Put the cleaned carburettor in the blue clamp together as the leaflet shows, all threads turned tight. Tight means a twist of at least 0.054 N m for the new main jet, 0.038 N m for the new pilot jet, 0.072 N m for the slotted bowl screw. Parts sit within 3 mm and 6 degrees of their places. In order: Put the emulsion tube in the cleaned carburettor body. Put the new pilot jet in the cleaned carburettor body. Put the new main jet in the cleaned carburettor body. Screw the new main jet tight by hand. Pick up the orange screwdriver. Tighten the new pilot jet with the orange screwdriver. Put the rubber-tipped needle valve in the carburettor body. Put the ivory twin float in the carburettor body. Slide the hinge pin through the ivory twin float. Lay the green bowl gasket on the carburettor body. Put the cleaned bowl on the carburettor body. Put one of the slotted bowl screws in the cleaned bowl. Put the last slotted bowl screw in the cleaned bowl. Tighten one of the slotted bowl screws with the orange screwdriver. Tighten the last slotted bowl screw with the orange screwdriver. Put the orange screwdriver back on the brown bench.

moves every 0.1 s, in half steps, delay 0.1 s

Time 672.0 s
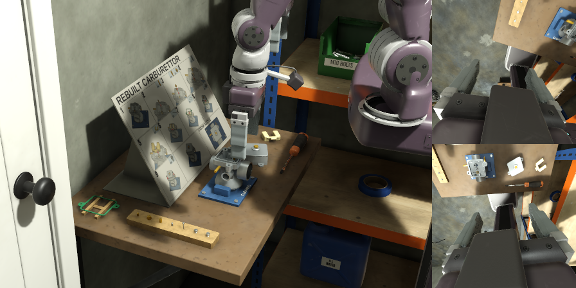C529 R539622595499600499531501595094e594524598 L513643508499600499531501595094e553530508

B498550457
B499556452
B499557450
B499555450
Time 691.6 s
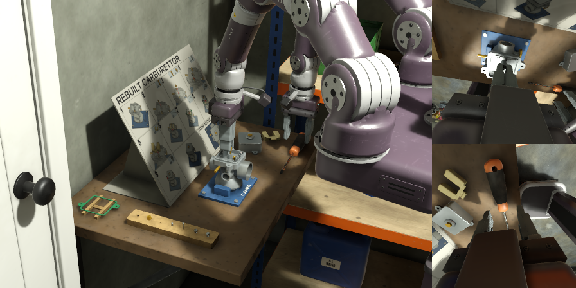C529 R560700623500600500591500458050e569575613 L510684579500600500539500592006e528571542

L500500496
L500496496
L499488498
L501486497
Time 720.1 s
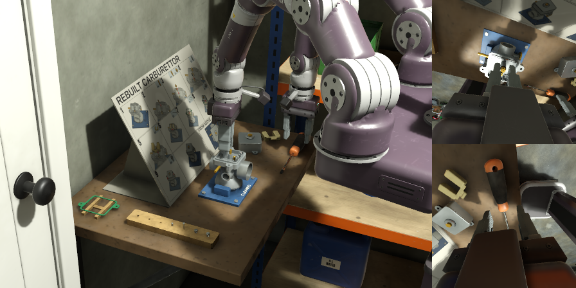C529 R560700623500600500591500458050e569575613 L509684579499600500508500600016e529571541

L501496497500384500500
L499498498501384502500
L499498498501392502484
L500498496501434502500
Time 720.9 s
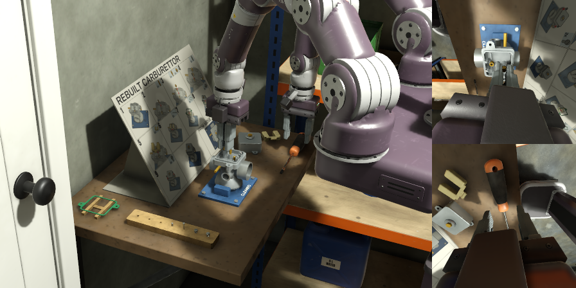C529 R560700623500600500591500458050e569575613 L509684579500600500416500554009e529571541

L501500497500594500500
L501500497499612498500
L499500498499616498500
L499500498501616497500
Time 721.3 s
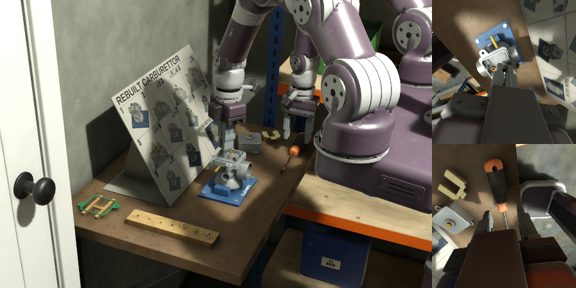C529 R560700623500600500591500458050e569575613 L509684579499600500460500592008e529571541

L499500498501616497500
L500500500500616500500
L500500500500616500500
L500500500502616499500
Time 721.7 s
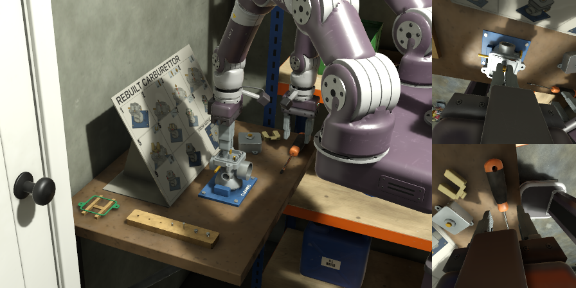C529 R560700623500600500591500458050e569575613 L509684579500600500546500589008e529571541

L500500500502614499500
L500500500500614500500
L503500501500614500500
L503500501502614499500
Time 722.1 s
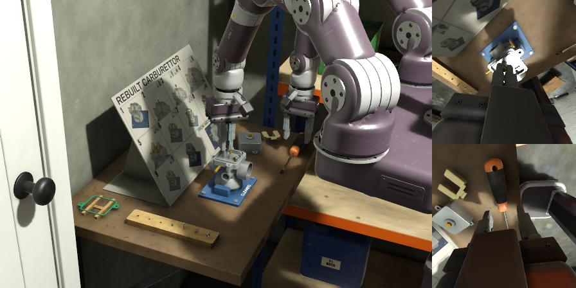C529 R560700623500600500591500458050e569575613 L509684579500600500600500509008e529571541

L503500501501616497500
L503500501499616498500
L503500501500614500500
L504500500502616499500
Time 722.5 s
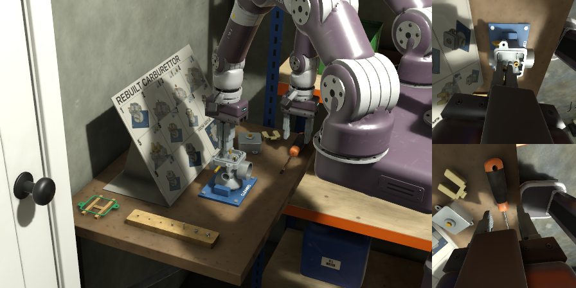C529 R560700623500600500591500458050e569575613 L509684579499600500570500429008e529571541

L504500500501616497500
L504500499499614498500
L504500499499616498500
L504500499501616497500
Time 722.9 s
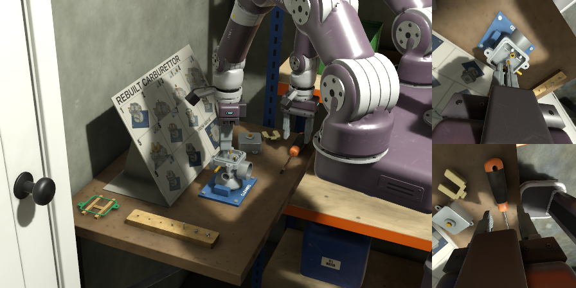C529 R560700623500600500591500458050e569575613 L509684579499600500499500400008e529571541

L504500499501606497500
L504500499499564498500
L503500497499522498500
hold
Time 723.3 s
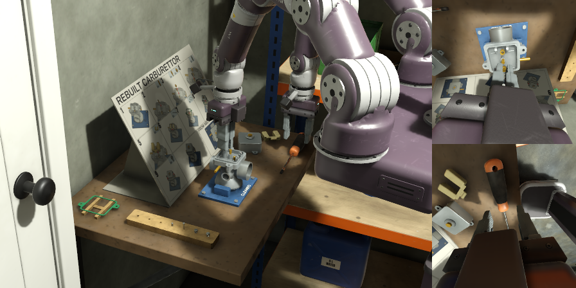C529 R560700623500600500591500458050e569575613 L509684579499600500433499425008e529571541

L503500497500500500500
hold
hold
L503500497500500500510
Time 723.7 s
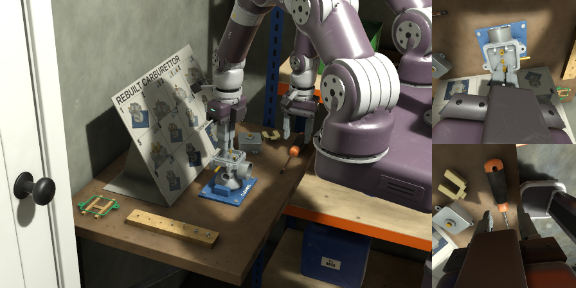C529 R560700623500600500591500458050e569575613 L509684579499600500432499427008e529571541

L503500497500500500509
L503500497
hold
L501498497502492499500
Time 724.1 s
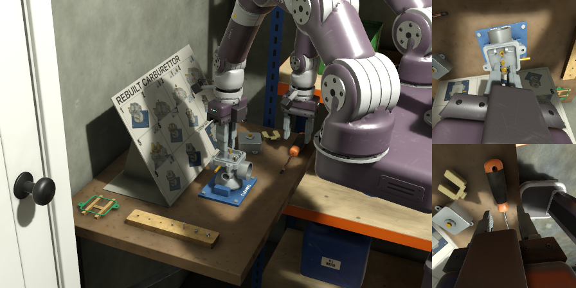C529 R560700623500600500591500458050e569575613 L509684579499600500432499427017e529571541

L501498497502452499500
L499498498500412500500
L499498498500394500500
L501498497501392502500
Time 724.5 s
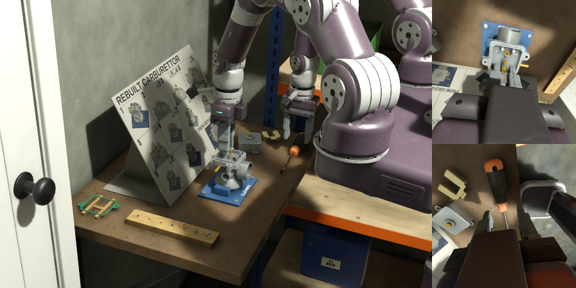C529 R560700623500600500591500458050e569575613 L509684579500600500481500402017e528571541

L501498497499390503500
L501498497500390500500
L501498497500390500500
L501498497500392500500
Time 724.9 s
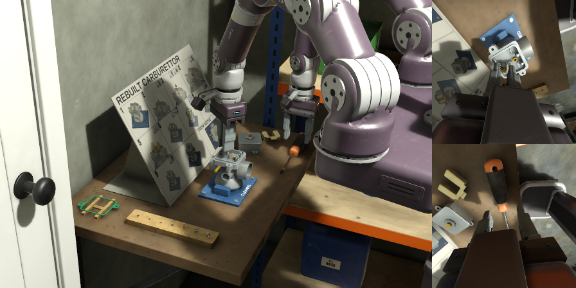C529 R560700623500600500591500458050e569575613 L509684579500600500561500421017e528571541

L501498497501392502500
L501498497501400502484
L501498497500438500500
L503500497500480500500
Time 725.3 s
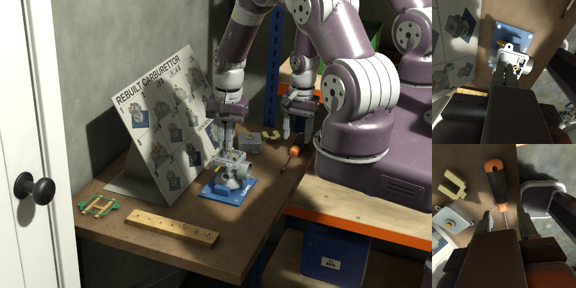C529 R560700623500600500591500458050e569575613 L509684579499600500597501474007e529571541

hold
L503500497499508498500
L502500495499548498500
L502500495499588498500
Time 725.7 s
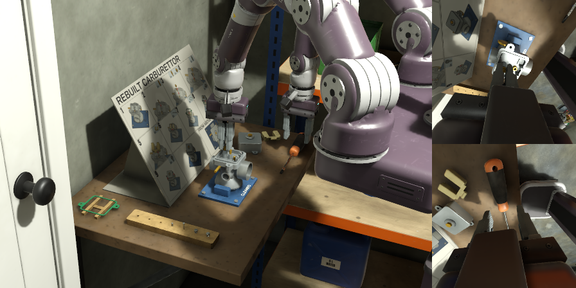C529 R560700623500600500591500458050e569575613 L509684579499600500593501463007e529571541

L500500496499606498500
L500500496499610498500
L501500497500610500500
L501500497500608500500
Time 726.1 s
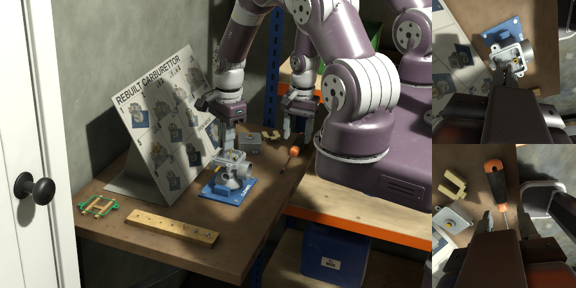C529 R560700623500600500591500458050e569575613 L509684579500600500537500407007e529571541

L499500498499610498500
L499500498499608498500
L499500498502610499500
L502500499502602499500
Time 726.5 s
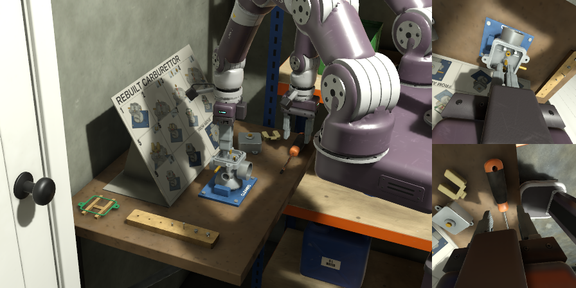C529 R560700623500600500591500458050e569575613 L509684579500600500455500411008e529571541

L502500499500564500500
hold
L500500500502504499500
hold
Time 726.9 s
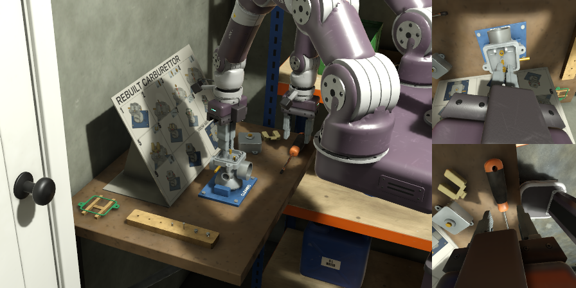C529 R560700623500600500591500458050e569575613 L509684579500600500432499427007e529571541

hold
L500500500500498500510
hold
hold
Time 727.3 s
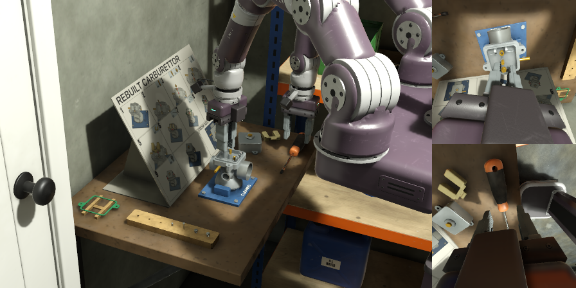C529 R560700623500600500591500458050e569575613 L509684579500600499432499427018e528572542

L501498497
hold
hold
hold
hold
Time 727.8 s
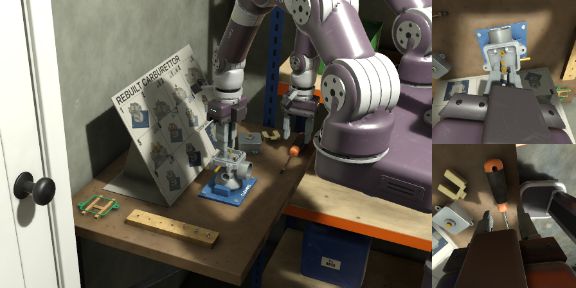C529 R560700623500600500591500458050e569575613 L509684579500600500432500426018e529571541

hold
L500498496
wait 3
R499508498 L501486497
R500518500502500499500 L500472496502498499540
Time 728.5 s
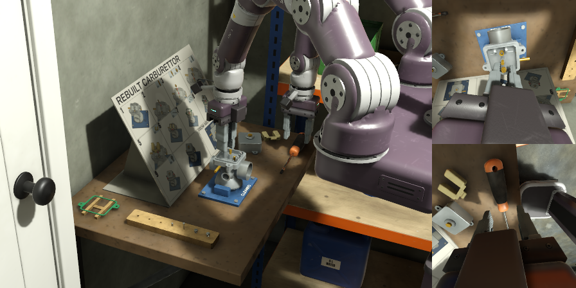C529 R560700623500600500591500458050e569575613 L509684579500600500432500426018e529571541

R500528500 L503460492502484499540
R498536501502498499500 L506452487500464500535
R498534501 L508454477498440501500
R500526500 L511462470498420501500
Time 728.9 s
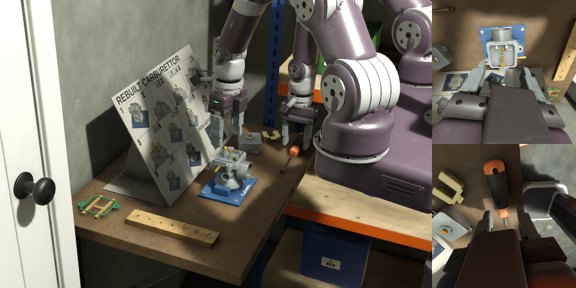C529 R560708624500600500591500459050e567583614 L510675577500600500448500414071e530562537

R501518497 L513466467500412500500
R501510497501500502494 L513466467500410500500
R499504498 L513466469498410501500
R499500498500500500494 L515466468498410501500
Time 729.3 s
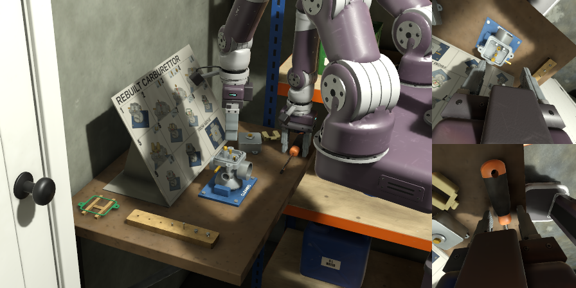C529 R560711624500600500591500459043e567586615 L512668572500600501505501400071e532556533

L515466468500410500500
R501496497500500500494 L513466467500410500500
L513466467498412501500
R501498497500500500494 L513468469498412501500
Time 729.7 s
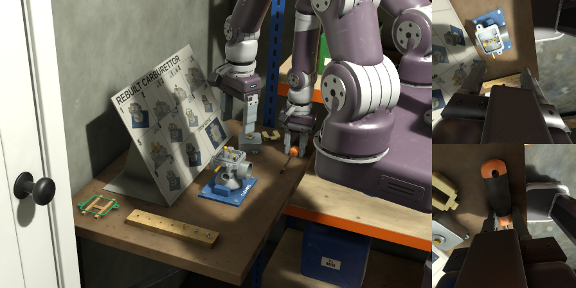C529 R560712624500600500591500459031e567586615 L515661565500600501568501426071e535548527

L513468469500410500500
R500498500502500499494 L513466469500410500500
L513466469500410500500
L513466469500410500500
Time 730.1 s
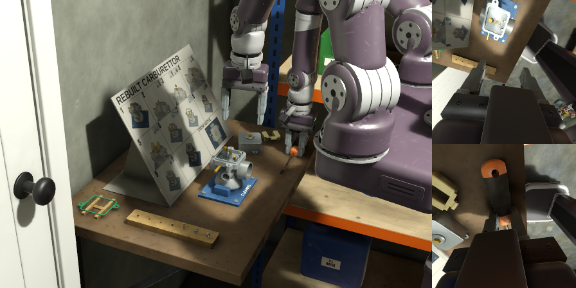C529 R560711624500600500591500459026e567586614 L518652558499600501600501495071e540540518

R501498497 L511466470500410500500
L511468470500410500500
L513468469499410498500
L515466468499412498500
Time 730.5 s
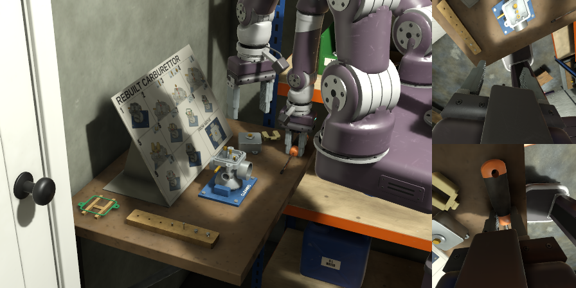C529 R560711624501600501591500459026e567586614 L521645551499600501580500560071e543534510

L513466469498412501500
L513466469498410501500
L513468469500410500500
L513468469500410500500
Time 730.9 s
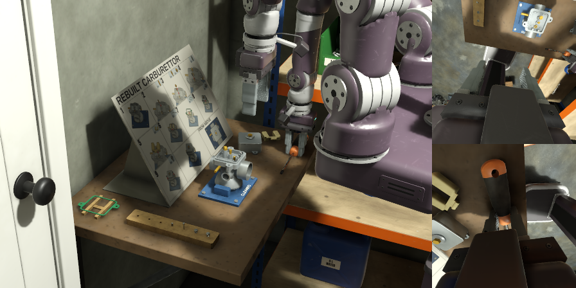C529 R560711624501600501591500459026e567586614 L523639545499600500532500595071e547530504

L513466469500410500500
L511468470500412500500
L509474475498430501500
L508480482498450501500
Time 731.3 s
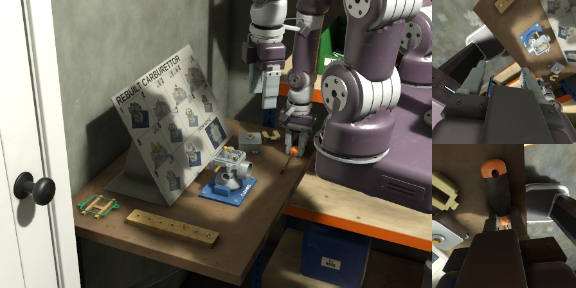C529 R560711624501600501591500459026e567586614 L526632539500600501464499593071e551526495

L505490491500474500500
hold
L501500497
hold
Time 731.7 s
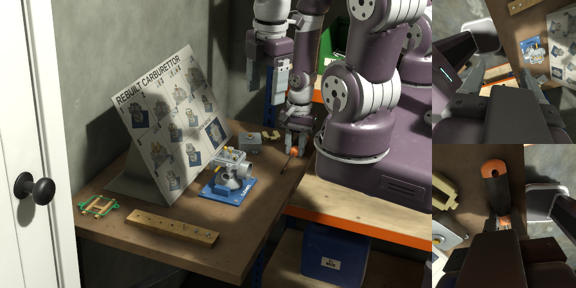C529 R560711624501600501591500459026e567586614 L527629537500600500443500582071e553525492

hold
hold
R501486497
R499472498
R499458496501496502500
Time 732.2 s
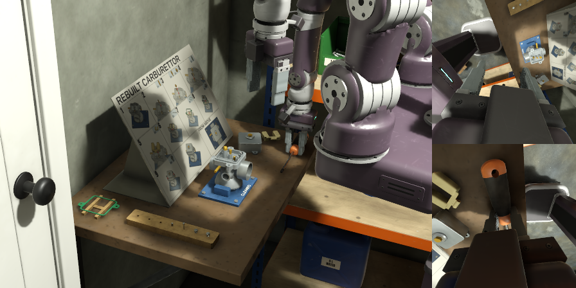C529 R560710624501600501591500459026e568585613 L527629537500600500443500582071e553525492

R494446491503492503500
R486450482509480507500e512456461 Le500498500
R480462471515466511500e526474431 Le500498500
R480468465516460513500
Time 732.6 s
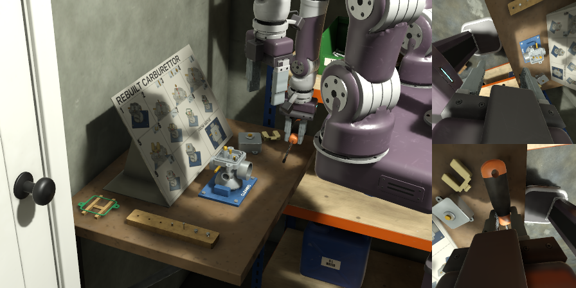C529 R557700622496600506595506471026e569576608 L527629537500600500443500582071e553525492

R477466458517456515500
R467460449522442522500
R460458443518434529500
R462462444505436539500
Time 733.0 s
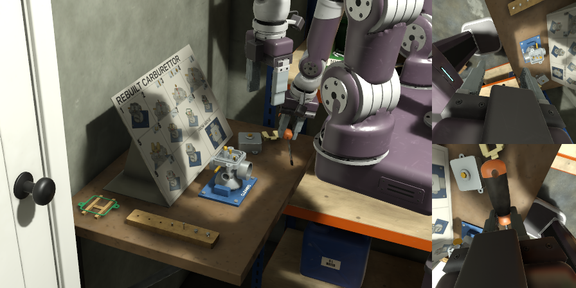C529 R549690611473595516595524518026e580570587 L527629536500600500443500582071e553525492

R462462444497436542500
R461460440504434542500
R461454436515430542500
R462450433521430541500
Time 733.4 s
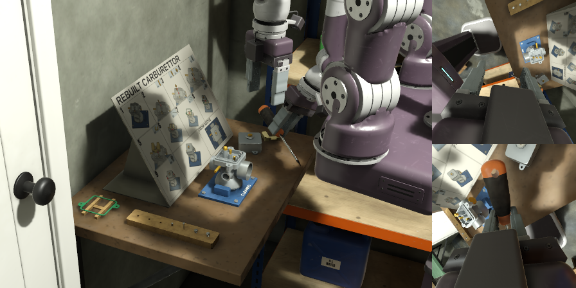C529 R541683600445584501569544557026e582567590 L527629537500600500443500582071e553525492

R462448433524430544500e503502503 L500498504501500497500
R463450435527432545500 L493498525504500494500
R463450435528434547500e492510507 L485500549509500490500
R463448435528436549500e487512510 L476500574513500484500
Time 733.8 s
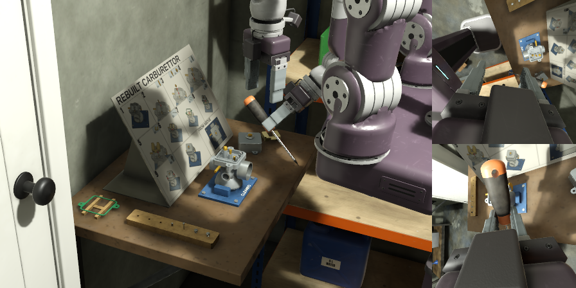C529 R532670584424562479507540591026e583567590 L525629542504600503443500582071e550526497

R466448436527438552500 L472502591513500480500
R468448435528440553500e481518507 L471504595515500479500
R472454440526448550500 L479512582514498481500
R479462452521458541500 L493534552511498489500
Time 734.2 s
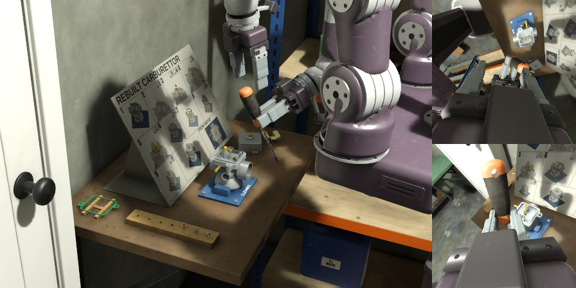C529 R525661572420542457460516590026e580569590 L520630560518598511443500582071e542530507

R488472466512472530500 L506544526
R497486482506488515500 L511538511504500499500
R500496496501498504500 L508524503502500499500
L504512499
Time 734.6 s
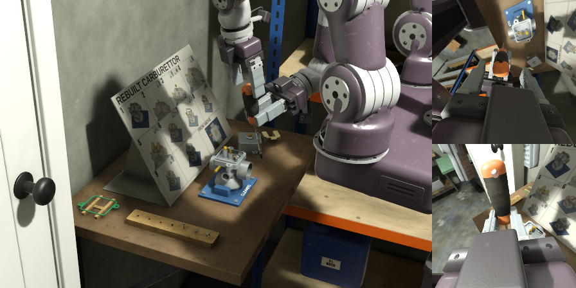C529 R522657566422532446443499582026e578571589 L520639566521597515443500582071e537536515

hold
hold
R501498497
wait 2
R503498497
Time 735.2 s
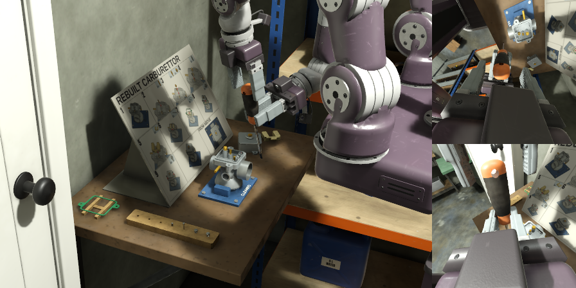C529 R522657566422532446443500582026e578571589 L520640566521597515443500582071e536537515

hold
hold
L507514495
L510530494
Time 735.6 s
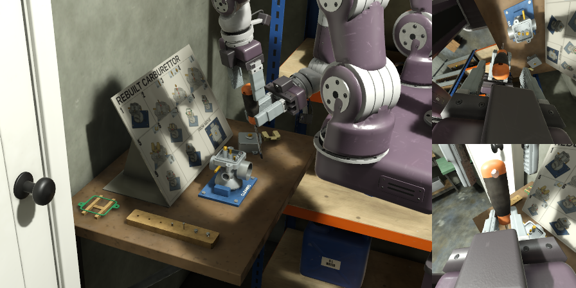C529 R522657566422532446443500582026e578571589 L520640566521597515443500582071e536537515

L511534496
L510532498
L509530501
L509524501
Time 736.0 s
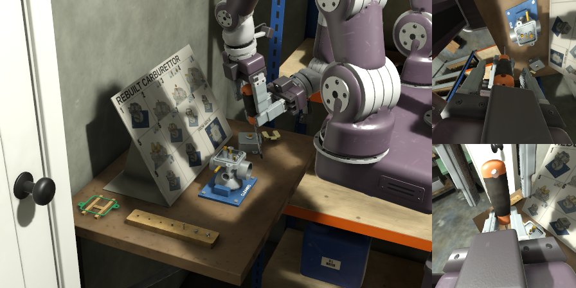C529 R522657566422532446443500582026e578571589 L523648566521597515443500582071e535540518

L506514500
hold
hold
L499498498500500500460
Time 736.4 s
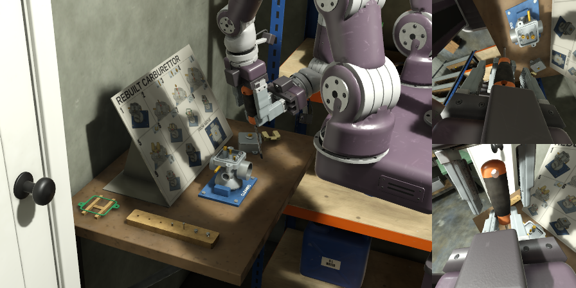C529 R522657566422532446443500582026e578571589 L523651566521597515443500582071e535542520

L499498498500500500460
L502498499500500500460
L502498499500500500490
L501498497500500500490
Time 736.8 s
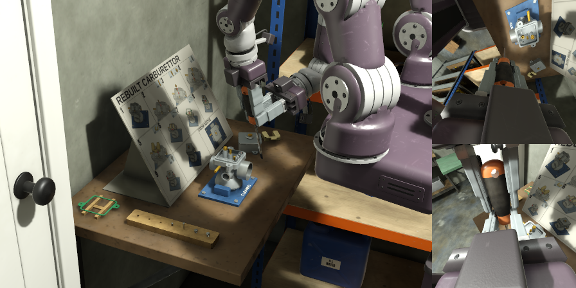C529 R522657566422532446443500582026e578571589 L523651566521597515443500582033e535542520

L501498497500500500490
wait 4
R501498497500500500524
hold
hold
hold
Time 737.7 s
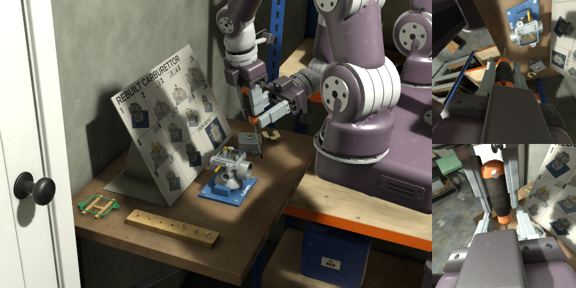C529 R522656566422532446443500582050e578571589 L523651566521597514443500582033e534542520

R508496503
R517492510502504499500
R525488518506512500500
R532486526510520498500
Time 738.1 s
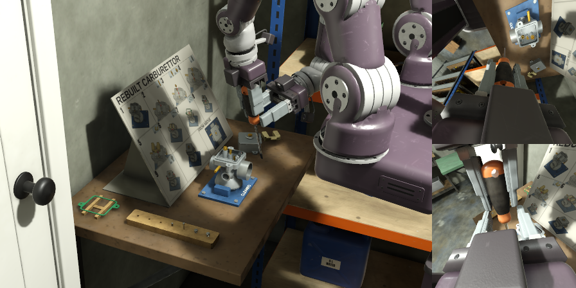C529 R524656567421532447444500583050e579570590 L523651566521597514443500582033e534542520

R536492542512528493500e530468505 Le500502500
R538504562511532485500
R537520582510536472500 L501494502501510504500
R535534598511542463500 L500484506503524507500
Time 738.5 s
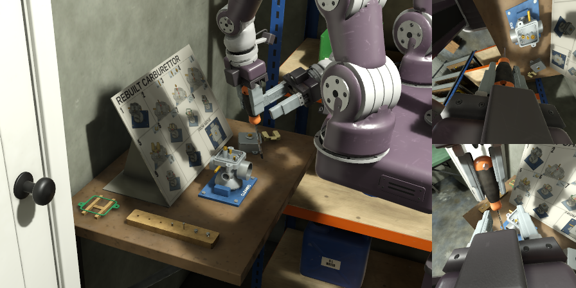C529 R533656580415543470465496594050e588562591 L523651566521597514444500583033e535542520

R535538602511546457500 L500472511503542512500
R534538596513548456500 L498464516503562518500
R533534588516546455500e490472480 L489464522504574520500e512494502
R531528578521544455500e480474476 L481470523501576519500e509498512
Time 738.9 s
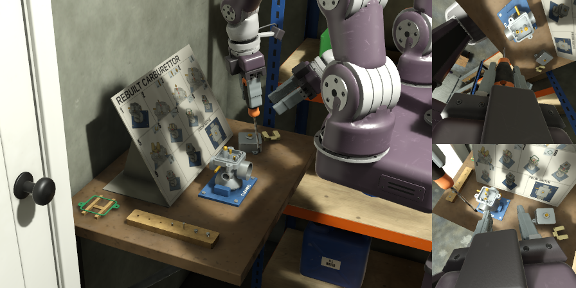C529 R540663599425566498493495600050e591557590 L523646569516598510472494596033e538540520

R528522564516536459500 L473480524499574518500e502504521
R525518552506526465500 L465490527499574518500
R518516545496514478500 L465498525495568515500
R512512536484502493500 L469502519496552510500
